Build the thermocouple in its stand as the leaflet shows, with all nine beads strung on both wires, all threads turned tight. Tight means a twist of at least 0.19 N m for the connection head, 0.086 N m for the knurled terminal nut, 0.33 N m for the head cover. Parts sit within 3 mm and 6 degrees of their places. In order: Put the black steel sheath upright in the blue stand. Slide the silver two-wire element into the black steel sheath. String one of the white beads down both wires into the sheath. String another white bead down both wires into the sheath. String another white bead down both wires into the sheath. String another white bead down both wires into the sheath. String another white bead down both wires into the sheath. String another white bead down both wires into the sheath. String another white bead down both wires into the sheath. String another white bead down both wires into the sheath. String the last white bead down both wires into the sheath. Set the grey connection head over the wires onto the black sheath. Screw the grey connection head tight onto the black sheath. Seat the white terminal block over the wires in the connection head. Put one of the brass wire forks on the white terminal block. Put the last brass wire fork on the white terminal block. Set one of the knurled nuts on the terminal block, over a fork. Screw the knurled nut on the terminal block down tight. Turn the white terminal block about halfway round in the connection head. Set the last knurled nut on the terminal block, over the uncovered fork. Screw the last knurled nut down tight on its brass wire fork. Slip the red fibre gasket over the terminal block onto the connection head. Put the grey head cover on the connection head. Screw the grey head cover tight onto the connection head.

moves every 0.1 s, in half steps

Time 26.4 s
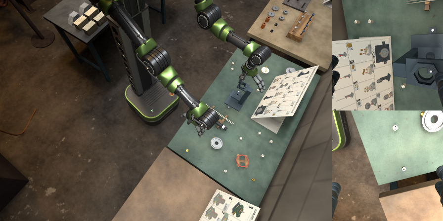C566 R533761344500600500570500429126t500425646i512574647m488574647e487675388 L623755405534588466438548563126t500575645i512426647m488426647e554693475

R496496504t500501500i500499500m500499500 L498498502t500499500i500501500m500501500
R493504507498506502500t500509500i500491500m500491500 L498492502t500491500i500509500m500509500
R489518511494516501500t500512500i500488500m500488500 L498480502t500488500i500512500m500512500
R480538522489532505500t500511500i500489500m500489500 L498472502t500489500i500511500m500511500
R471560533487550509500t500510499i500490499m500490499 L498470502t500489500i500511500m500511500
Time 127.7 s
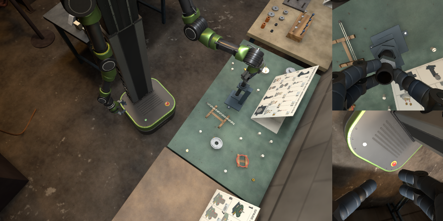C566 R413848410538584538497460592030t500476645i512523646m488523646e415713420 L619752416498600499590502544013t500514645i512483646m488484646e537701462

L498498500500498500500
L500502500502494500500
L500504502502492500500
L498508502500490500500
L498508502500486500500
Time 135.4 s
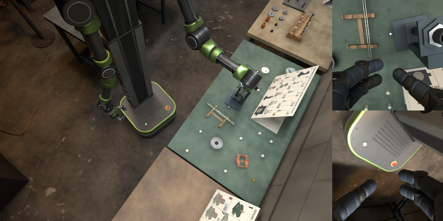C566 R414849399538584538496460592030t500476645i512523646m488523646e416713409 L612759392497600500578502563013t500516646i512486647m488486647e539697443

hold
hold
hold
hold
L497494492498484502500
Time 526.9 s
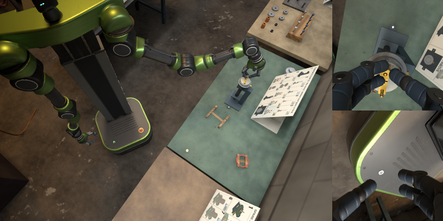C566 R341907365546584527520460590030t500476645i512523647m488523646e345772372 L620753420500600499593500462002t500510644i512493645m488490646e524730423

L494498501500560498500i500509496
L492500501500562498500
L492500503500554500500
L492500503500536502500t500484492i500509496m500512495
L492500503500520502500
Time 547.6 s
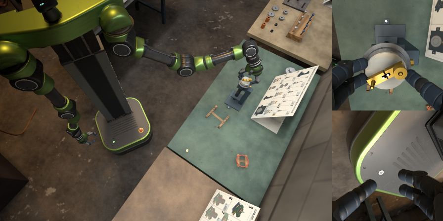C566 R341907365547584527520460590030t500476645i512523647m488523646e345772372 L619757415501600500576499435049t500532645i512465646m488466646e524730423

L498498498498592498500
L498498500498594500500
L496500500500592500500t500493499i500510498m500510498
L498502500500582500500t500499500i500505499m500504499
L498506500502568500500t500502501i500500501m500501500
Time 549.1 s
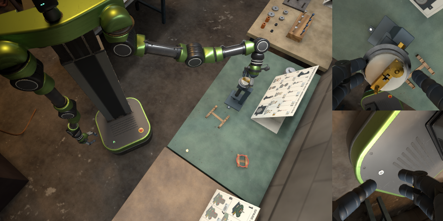C566 R341907365546584527520460590030t500476645i512523647m488523646e345772372 L619757415500600499497499400063t500542645i512463646m488460646e534712426

L496496502500480500500t500496500
L496496500500458500500m500501500
L498496500498428500500
L498496498496404500500
L498496498496388498500
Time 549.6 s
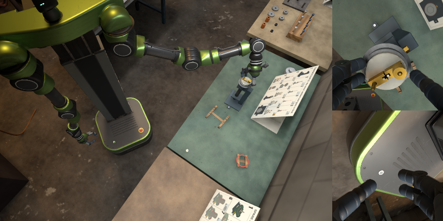C566 R341907365546584527520460590030t500476645i512523647m488523646e345772372 L619757415500600499531499405060t500539646i512463646m488462647e529722426

L500496498496384498500
L498498502498394498500
L498498504502412500500t500496500i500504501m500504500
L498500504502442502500t500495500m500505500
Lt500495500i500505501m500505500
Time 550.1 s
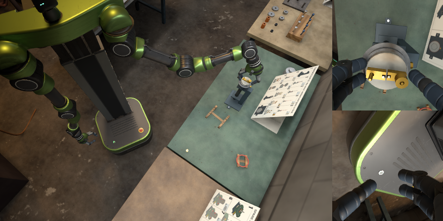C566 R341907365546584527520460590030t500476645i512523647m488523646e345772372 L619757415501600499585499447055t500537646i512465647m488464647e523732422

Lt500495500i500501500m500505500
Lt500495500m500500499
Lt500497499i500503499m500503499
Lt500493498i500508498m500507498
Lt500488497i500512498m500512498
L496498500500502500500t500488497i500512498
L496498500500514500500t500488497i500512498m500512498
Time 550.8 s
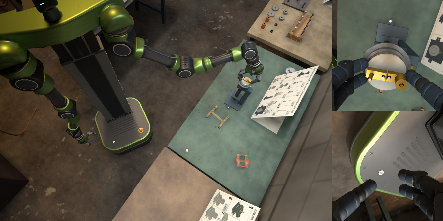C566 R341907365546584527520460590030t500476645i512523647m488523646e345772372 L619757415500600499587499451049t500532645i512467646m488466646e523732422

L498498500500532498500
L498498500500554498500t500488498
L498496500500574498500
L496496498498586498500
L496496498498592498500
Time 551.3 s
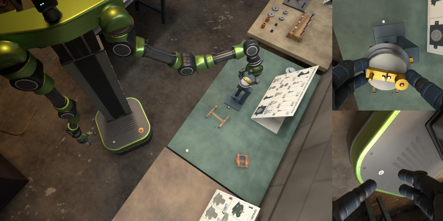C566 R341907365546584527520460590030t500476645i512523647m488523646e345772372 L619757415501600500562499422048t500532645i512467646m488466646e525728424

L496496498498592500500
L494496497498590500500
L494498499500580500500
L496498502502566500500
L496498502502544500500
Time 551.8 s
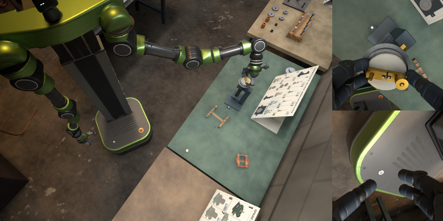C566 R341907365546584527520460590030t500476645i512523647m488523646e345772372 L619757414501600499507499400048t500532645i512467646m488466646e532716426

hold
hold
hold
hold
Lt500491499i500509499m500508499
Lt500497500i500503500m500503500
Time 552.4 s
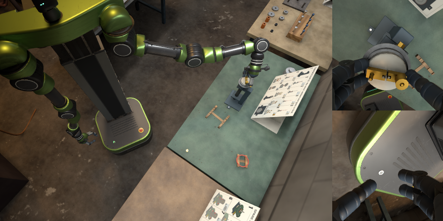C566 R341907365546584527520460590030t500476645i512523647m488523646e345772372 L619757414501600499497499400049t500532645i512467647m488466646e533713426

Lt500501500i500499500m500499500
Lt500502500i500498500m500498500
Lt500503500i500497500m500497500
Lt500504500i500496500m500496500
Lt500507500i500495500m500495500
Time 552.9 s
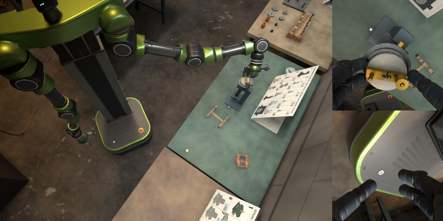C566 R341907365546584527520460590030t500476645i512523647m488523646e345772372 L619757415500600499497499400057t500537645i512463647m488463646e533713426

Lm500497500
hold
Lt500501500
L498498502500498500500
L496500502500486502500
L496502502502468502500
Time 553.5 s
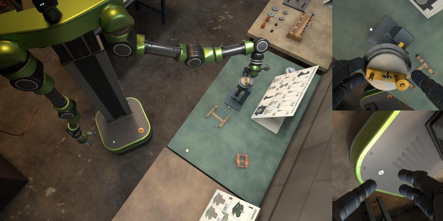C566 R341907365546584527520460590030t500476645i512523647m488523646e345772372 L619757415500600500499500400064t500541645i512460647m488461646e533713426

L496500502500444502500
L496498500500428500500
L496498502500426500500
L498498502500436498500t500496500i500504500m500504500
L498498502502458498500t500495500i500505500m500505500
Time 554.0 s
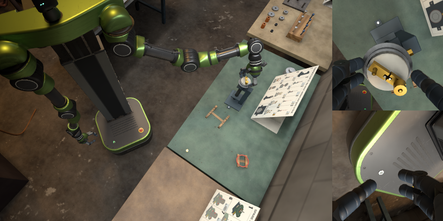C566 R341907365546584527520460590030t500476645i512523647m488523646e345772372 L618758415499600500542500409063t500541645i512461647m488461646e528724425

Lt500495500i500505500m500505500
L498498500500492500500t500495500i500505500m500505500
L498498502t500495500i500505500m500505500
Lt500501500i500505500m500505500
Lt500501500i500505500m500499500
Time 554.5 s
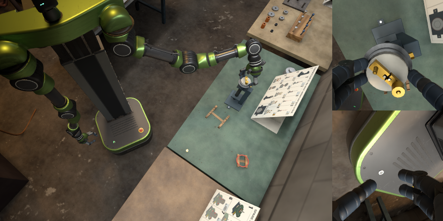C566 R341907365546584527520460590030t500476645i512523647m488523646e345772372 L619758415499600500551500414052t500536645i512466647m488466647e527726425

Lt500497500i500502500m500502500
Lt500490499i500504499m500505499
Lt500485497i500508498m500510498
L498498500500502500500t500485497i500510498m500511498
L496498502500510500500i500511498m500512498
L496498500500522500500
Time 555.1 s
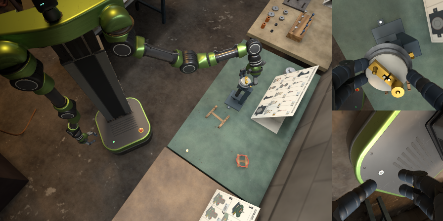C566 R341907365546584527520460590030t500476645i512523647m488523646e345772372 L619758415499600500550501413050t500534645i512467647m488466647e527725425

L496498500498538500500
L496498500498550500500i500511498
L498498500498552500500
L498498502500546500500
L498498502500530500500
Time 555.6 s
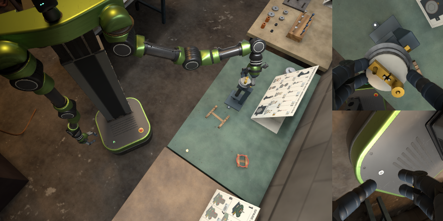C566 R341907365547584527520460590030t500476645i512523647m488523646e345772372 L618758415499600501518501402050t500534645i512467647m488466647e531719426

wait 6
L498500500
hold
hold
Lt500490498i500508498m500509498
Lt500497500i500503500m500503500
Lt500501500i500499500m500499500
Lt500502500i500498500m500498500
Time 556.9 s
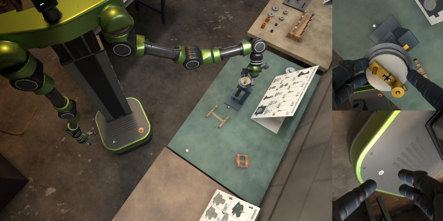C566 R341907365546584527520460590030t500476645i512523647m488523646e345772372 L618758415499600500515501401052t500535645i512466647m488465647e532717426

Lt500503500i500497500m500497500
Lt500504500i500496500m500496500
Lt500506500i500493500m500494500
Li500492500m500496500
Li500495500
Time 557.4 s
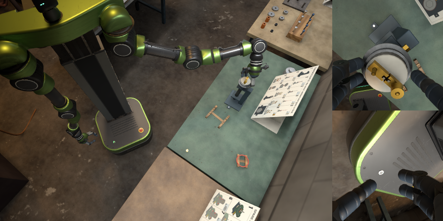C566 R341907365546584527520460590030t500476645i512523647m488523646e345772372 L619758415499600500514500401065t500541645i512459647m488460647e532717426

Li500499500
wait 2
L496494502
L496480502
L494464501t500496500i500504500m500504500
L478448496t500488500i500512500m500512500
L459442490500498498500t500488500i500512500
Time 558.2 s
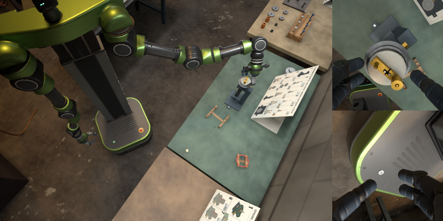C566 R341907365546584527520460590030t500476645i512523647m488523646e345772372 L618753415499600500515500401058t500538645i512462647m488463647e531717426

L441454484499496492500t500488500i500512500m500512500
L429472483497492486500t500488500i500512500m500512500
L416488480496488483500t500495500i500505500m500504500
L402496476494484481500t500496499i500504499m500504499
L383502464491480485500t500497500i500503500m500504500
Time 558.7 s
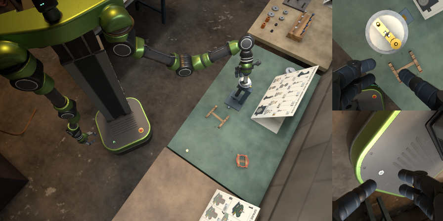C566 R341907365546584527520460590030t500476645i512523647m488523646e345772372 L604748411509600499521497402031t500524645i512476647m488476647e520736424

L368510453491480489500i500502500m500503500
L364522434490484497500t500494499i500505499m500506499
L369536419493490505500t500498500i500503500m500502500
L383552404499498512500t500497499m500503499
L398566394504504518500t500494498i500505499m500506499
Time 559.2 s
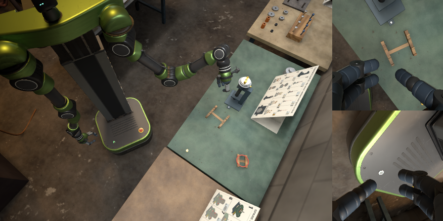C566 R341907365547584527520460590030t500476645i512523647m488523646e345772372 L580752399513599495530491405021t500519645i512480646m488481646e500755418

L413574385508506521500t500499500i500501500m500501500
L421580380508506521500t500503502m500499501
L427582378507504515500t500504502m500497501
L427584378t500503501
L429584379500498502500
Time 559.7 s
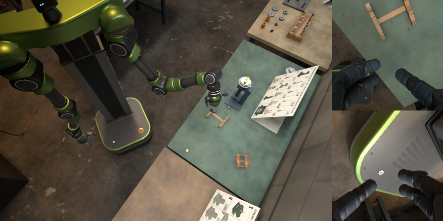C566 R341907365546584527520460590030t500476645i512523647m488523646e346772373 L561770372500600500528500404021t500520646i512482646m488482647e487762408

L429584379
L429584379
L429584379
L429584379
L429584379498502500500
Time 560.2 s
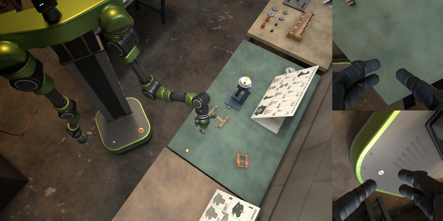C566 R341907365546584527520460590030t500476645i512523647m488523646e346772373 L547788347500600500529500404022t500520645i512481646m488481647e474766404

L431582381498504500500
L435580385498506500500
L441574400498506500500
L452566417498506500500
L467554445
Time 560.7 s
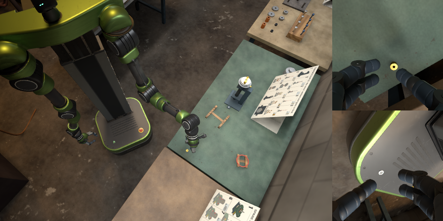C566 R341908365547584527520460590030t500476645i512523647m488523646e345772373 L534804324499600500525500403022t500520645i512481646m488481647e468767399

L481542470
L491526487
L496514496
L498506500
hold
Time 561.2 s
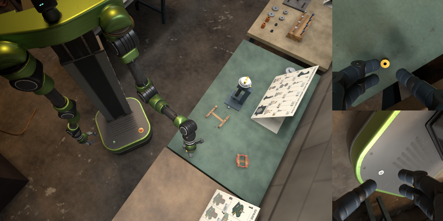C566 R341907365547584527520460590030t500476645i512523647m488523646e345772373 L531810320500600500524500403022t500520645i512481646m488481647e468767398

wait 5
L500498500
hold
hold
L498508502
L498520504500500498500
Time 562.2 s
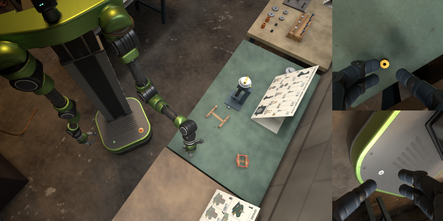C566 R341907365547584527520460590030t500476645i512523647m488523646e345772372 L532811320500600500524500403022t500520645i512481646m488481647e467767398

L496532504
L496536504
L498534502
L498530502
hold
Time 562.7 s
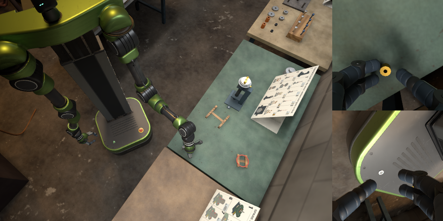C566 R341907365547584527520460590030t500476645i512523647m488523646e345772372 L531818320500600500524500403022t500520645i512481646m488481647e466767399

L500508502
hold
Lt500496500i500503500m500504500
Lt500495500i500504500m500505500
Lt500495500m500505500
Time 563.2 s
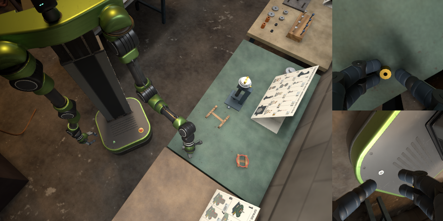C566 R341907365547584527520460590030t500476645i512523647m488523646e345772372 L531819320500600500524500403019t500519645i512482646m488483647e466767399

Lt500495500i500504500m500505500
Lt500495500i500504500m500505500
Lt500495500i500504500m500505500
Lt500495500i500504501m500506500
Lt500500499i500504501m500500499
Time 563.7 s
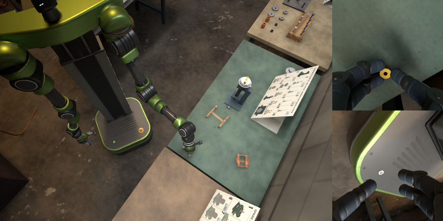C566 R341907365547584527520460590030t500476645i512523647m488523646e345772372 L531819320500600500524500403007t500512646i512488647m488489647e466767399

Lt500498499i500501500m500502499
Lt500495498i500502498m500505498
L498500500t500493498
Lt500495499
hold
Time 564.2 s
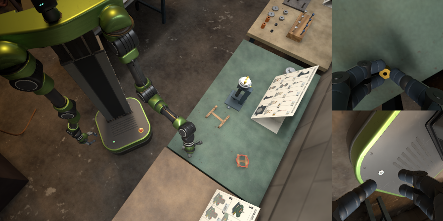C566 R341907365547584527520460590030t500476645i512523647m488523646e345772372 L531819320500600500524500403005t500511645i512489646m488489647e466767399

Li500503499
Lt500496498
hold
hold
L500482502
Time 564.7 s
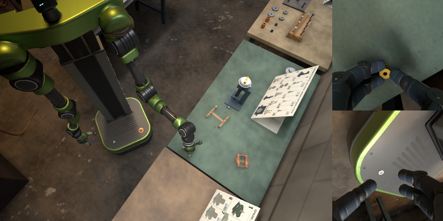C566 R341907365547584527520460590030t500476645i512523647m488523646e345772372 L531819320500600500524500403005t500511645i512489646m488489647e466767399

L503462506
L518436522500494500500
L536418542500488500500
L560408568500478500500
L576404586502472500500
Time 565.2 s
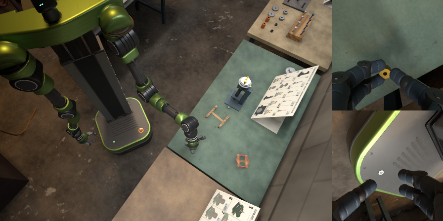C566 R341908365547584527520460590030t500476645i512523647m488523646e345772372 L535809324501600500528499404005t500511645i512489646m488489647e468767400

L585402599502466502500t500495498m500506498
L590400603502464502500i500504499
L592400605500464500500
L592400603500462500500
L590400603500462500500
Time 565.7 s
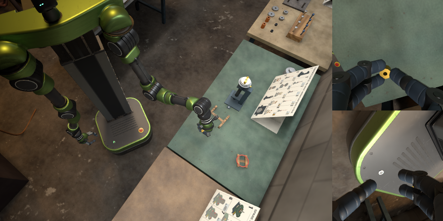C566 R341907365547584527520460590030t500476645i512523647m488523646e345772372 L555786346500600499553499415005t500511645i512489646m488489647e478765401

L590400603502462500500
L590400605502464500500
L590400605502464500500
L590400605502464500500
L590400603502464500500
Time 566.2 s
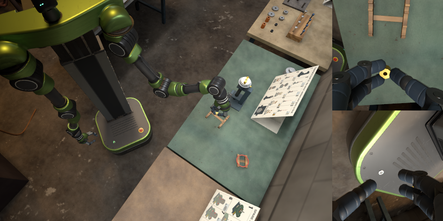C566 R341907365547584527520460590030t500476645i512523647m488523646e345772372 L573768365499600499572500430005t500511645i512489646m488489647e494757403

L590400603500466498500
L590402605500466498500
L592408609500468498500
L596416612500468500500
L601430616500468500500
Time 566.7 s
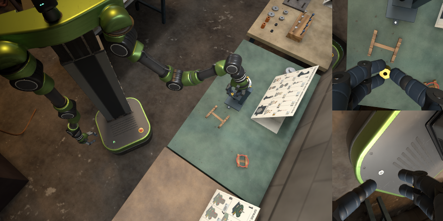C566 R341907365547584527520460590030t500476645i512523647m488523646e345772373 L593749387500600499586500450005t500511645i512489646m488489647e512744409

L603444619502468500500
L605466621502470498500
L601488618500472498500
L586514603500478498500
L566534581500482498500
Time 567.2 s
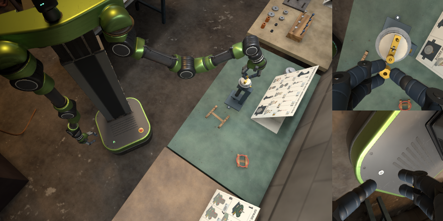C566 R341907365546584527520460590030t500476645i512523647m488523646e345772372 L615741411499600499595501470005t500511645i512489646m488489647e526728419

L541540550
L520538524
L505526509
L500516502
hold
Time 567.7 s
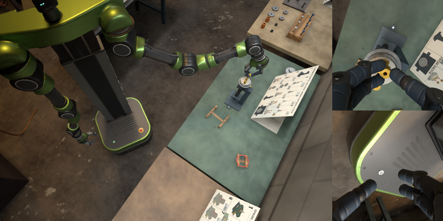C566 R341907365546584527520460590030t500476645i512523647m488523646e345772372 L622748419499600500597501475005t500511645i512489646m488489647e526727422

L498502502500500498500
hold
hold
L496498500
hold
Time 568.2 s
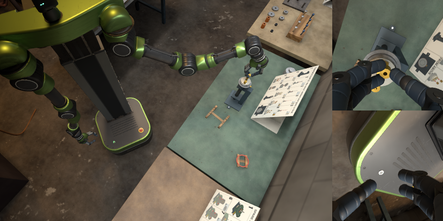C566 R341907365546584527520460590030t500476645i512523647m488523646e345772372 L622749419500600500597500475005t500511645i512489646m488489647e526727422

L496498500500502502500
L494500499497506506500
L492502499495506508500
L492506499
L496508500
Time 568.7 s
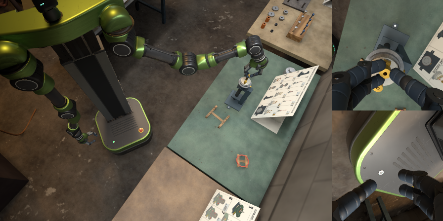C566 R341907365546584527520460590030t500476645i512523647m488523646e345772372 L621749419496600498596503473005t500511645i512489646m488489647e527726422

L496508500
L498510500
L498510500
L498508500
L496504502
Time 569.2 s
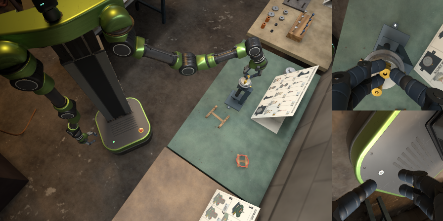C566 R341907365546584527520460590030t500476645i512523647m488523646e345772372 L622752419496600498596503473005t500511645i512489646m488489647e526727422

hold
Lt500497499i500503499m500505498
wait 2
L496500502502516496500t500494498i500504498m500506498
L494500501503534490500
L494498499501566490500t500493498i500504498
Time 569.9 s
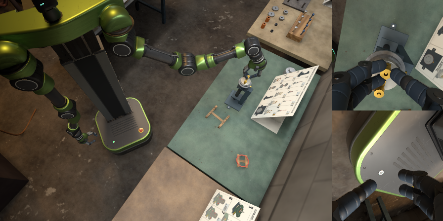C566 R341907365546584527520460590030t500476645i512523647m488523646e345772372 L621752419499600499592501462005t500512646i512490646m488490647e526728423

L494496499499594492500t500492497i500505498m500506497
L496496498499616494500t500491497m500507497
L494496497497626494500
L492494497496626496500
L490496499496616500500
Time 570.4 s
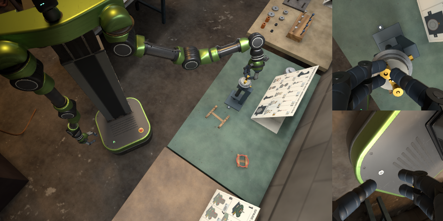C566 R341907365546584527520460590030t500476645i512523647m488523646e345772372 L621752419501600499535498406004t500511646i512490646m488491646e530721427

L490496499500594500500
L492498501502570502500t500493497i500504498m500505498
L494500503502542502500t500498499i500502499m500502499
L496502504502518502500t500501500i500499500m500499500
L496502502502488500500t500503500i500498500m500498500
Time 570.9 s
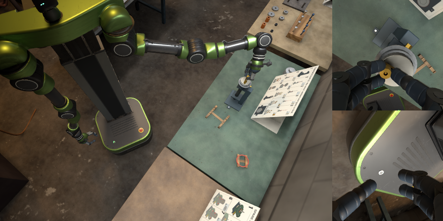C566 R341907365546584527520460590030t500476645i512523647m488523646e345772372 L620752419500600499496499400006t500512646i512489646m488490647e535707429

L496500502500462500500t500504500i500497500m500497500
L498498500498426500500t500504500i500496500m500496500
L500494498496394500500
L500494496496374498500t500502500m500497500
L502494498496368498500i500500501
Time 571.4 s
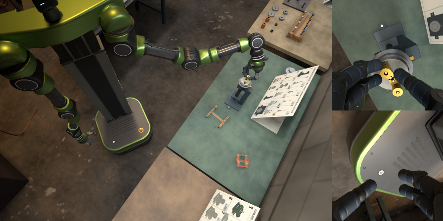C566 R341907365546584527520460590030t500476645i512523647m488523646e345772372 L620752419500600499548499412015t500517646i512484646m488486647e529721427

L504496500498374498500
L504496502500388498500t500495500i500503501m500504500
L500498502502416500500t500494500i500505500m500505500
L498500502502444502500t500494500i500506500
L496500502502470502500t500494500i500501500m500505500
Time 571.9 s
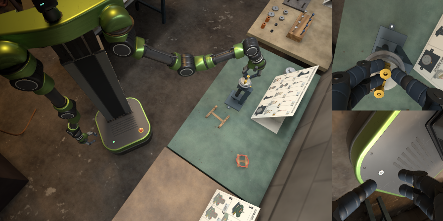C566 R341907365546584527520460590030t500476645i512523647m488523646e345772372 L621752419500600499595499469008t500513646i512488647m488488647e525730423

L496502502502490502500t500497499i500502499m500502499
L496502502502510500500t500494497i500504498m500503498
L496500502500532500500t500492495i500508496m500505497
L496498500500564498500t500491496i500507497
L496496500498594496500m500505498
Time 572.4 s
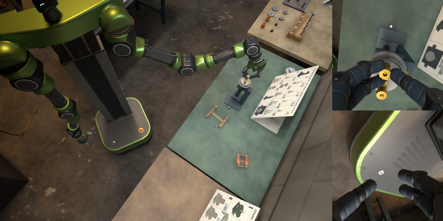C566 R341907365546584527520460590030t500476645i512523647m488523646e345772372 L621753419500600500587500451004t500511645i512489646m488490645e525729423

L496494498496616496500
L494494497496626496500
L492494497496626496500
L492494499496616498500
L492496501498594500500
